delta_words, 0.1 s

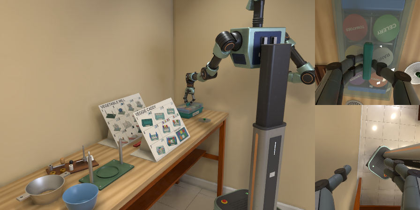R 889 503 1873, 24 95 -21, -44 -8 -89, 68, tips 0 -43 146, 12 42 146, -12 42 147. L 264 556 2126, -5 100 5, 79 7 -60, 11, tips 0 15 144, 12 -14 146, -12 -14 146. Base. Camera 1520, -1 26 97, 100 3 0

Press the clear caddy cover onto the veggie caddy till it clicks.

R right 0 tipaway 0 open 1t500500499i500500500m500500500 L down 10 near 1 tipaway 0 close 11t500474486i500523489m500523489 B500500500
